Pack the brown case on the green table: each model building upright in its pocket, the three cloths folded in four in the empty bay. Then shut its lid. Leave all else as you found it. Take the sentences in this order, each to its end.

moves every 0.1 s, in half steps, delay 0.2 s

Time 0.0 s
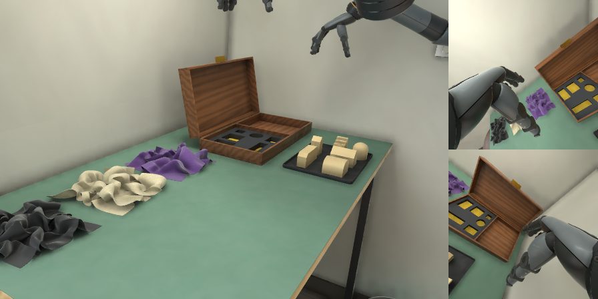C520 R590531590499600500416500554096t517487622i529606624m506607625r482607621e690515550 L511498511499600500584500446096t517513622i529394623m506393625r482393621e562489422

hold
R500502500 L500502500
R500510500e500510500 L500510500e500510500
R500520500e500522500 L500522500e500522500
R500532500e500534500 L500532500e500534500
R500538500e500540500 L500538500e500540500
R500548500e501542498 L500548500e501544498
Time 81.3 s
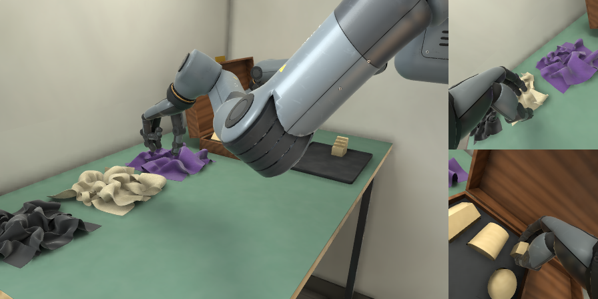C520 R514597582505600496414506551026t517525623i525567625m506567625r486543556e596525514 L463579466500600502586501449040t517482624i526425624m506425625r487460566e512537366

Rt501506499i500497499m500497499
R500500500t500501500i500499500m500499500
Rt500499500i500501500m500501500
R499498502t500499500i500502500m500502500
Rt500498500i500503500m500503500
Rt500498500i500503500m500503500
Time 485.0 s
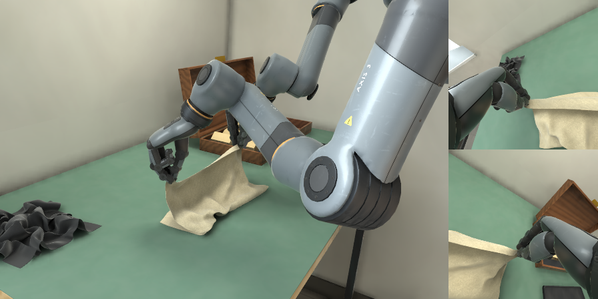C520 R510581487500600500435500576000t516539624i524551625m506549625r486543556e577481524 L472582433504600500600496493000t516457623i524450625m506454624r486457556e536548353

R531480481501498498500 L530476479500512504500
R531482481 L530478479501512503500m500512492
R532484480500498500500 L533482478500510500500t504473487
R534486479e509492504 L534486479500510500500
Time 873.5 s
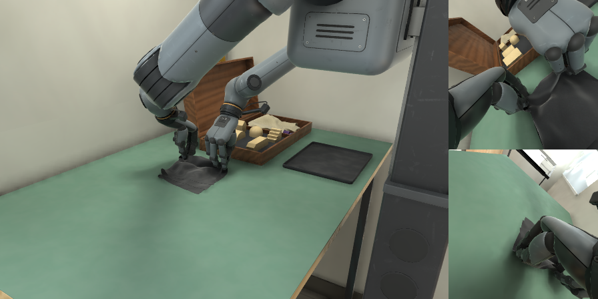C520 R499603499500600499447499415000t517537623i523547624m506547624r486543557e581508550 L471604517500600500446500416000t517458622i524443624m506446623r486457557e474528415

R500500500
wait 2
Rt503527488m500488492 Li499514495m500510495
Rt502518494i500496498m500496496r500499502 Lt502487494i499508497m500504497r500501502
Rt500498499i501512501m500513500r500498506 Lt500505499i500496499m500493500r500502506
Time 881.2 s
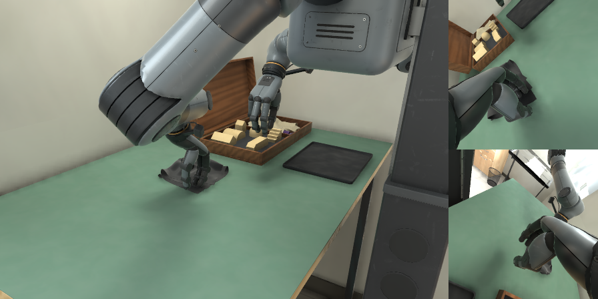C520 R528573500500600499446499416035t517521624i526572625m506572624r487540567e626523519 L479605473491598485448482417030t517476623i526430625m506430625r487460567e471531376

L489502490
L490502489
L490504489
L489504490
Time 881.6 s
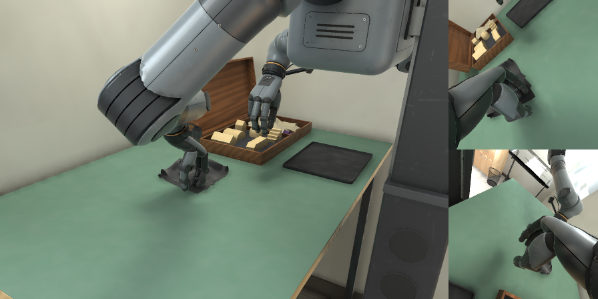C520 R528573500500600499446499416035t517521624i526572625m506572624r487540567e626523519 L478606472491598485448483417030t517476623i526430625m506430625r487460567e471531375

L489502490
L489502490
L491504491i500501500
L494504493
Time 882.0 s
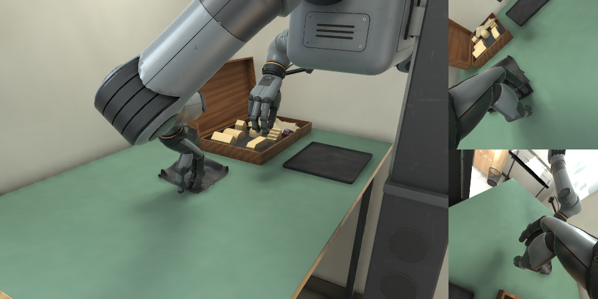C520 R528573500500600499446499416035t517521624i526572625m506572624r487540567e626523519 L476606470491598485448483417030t517476623i526429625m506430625r487460567e470530373

hold
hold
L499494497i500502500
L499486497
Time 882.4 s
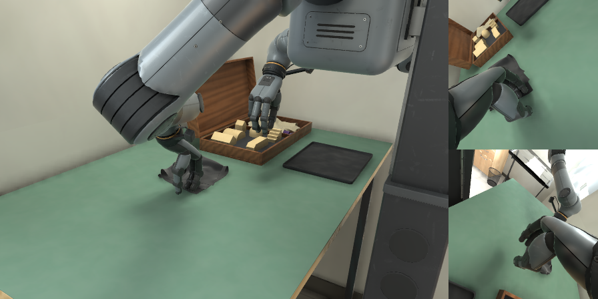C520 R528573500500600499446499416035t517521624i526572625m506572624r487540567e626523519 L475606469491599486448483416031t517476623i526429625m506430625r487460567e470530372

L500474500
L501466503
L506468510i500499500
L513478519
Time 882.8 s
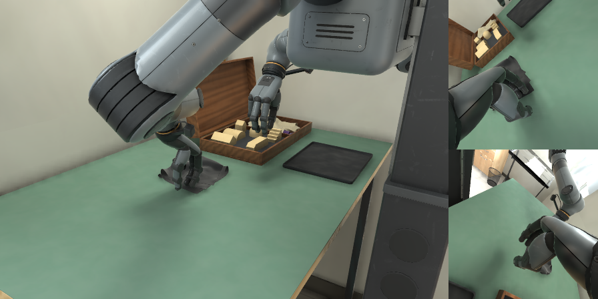C520 R528573500500600499446499416035t517521624i526572625m506572624r487540567e626523519 L475602468491598485448483417030t517476623i526431625m506430625r487460567e470529371

L518484528
L519488531
L520488534
L519488531
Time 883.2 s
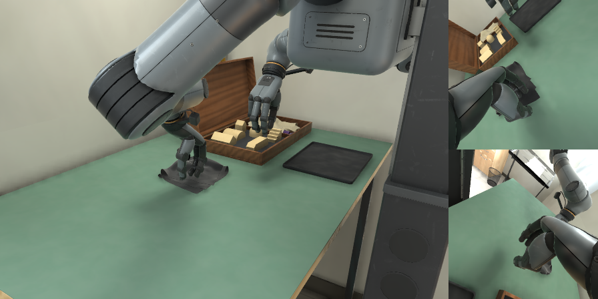C520 R528573500500600499446499416035t517521624i526572625m506572624r487540567e626523519 L478598473491598485448483417030t517476623i526430625m506430625r487460567e469528374

L515490525
L512494517
L505498509
hold
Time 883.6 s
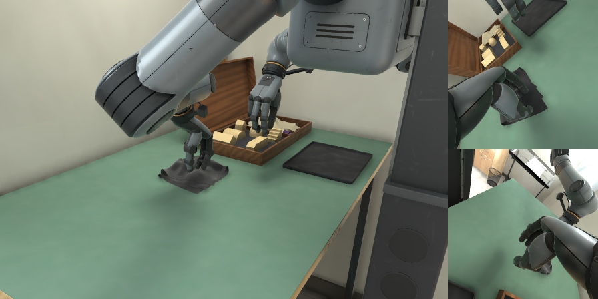C520 R528573500500600499446499416035t517521624i526572625m506572624r487540567e626523519 L481595479491598485448482417030t517476623i526430625m506430625r487460567e469530380

L500500500
hold
L502502501
L502510505
L504522511
L505528513
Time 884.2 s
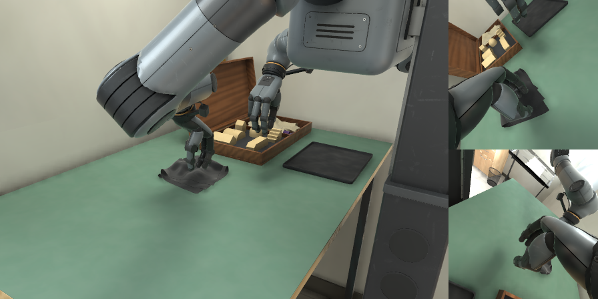C520 R528573500500600499446499416035t517521624i526572625m506572624r487540567e626523519 L482595480491598485448483417030t517476623i526430625m506430625r487460567e469530381

L505532513
L503532508502502501500
L503528504
L500516500500500500500
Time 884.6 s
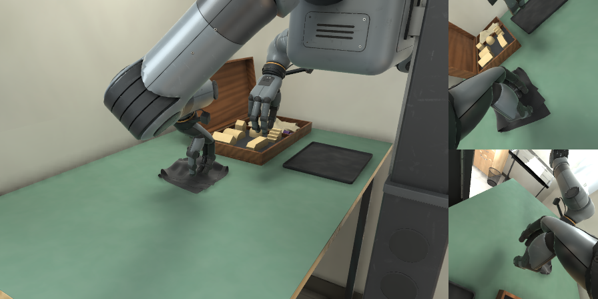C520 R528573500500600499446499416035t517521624i526572625m506572624r487540567e626523519 L483601483491598485448482417030t517476623i526430625m506430625r487460567e471532384

L500504500
hold
hold
hold
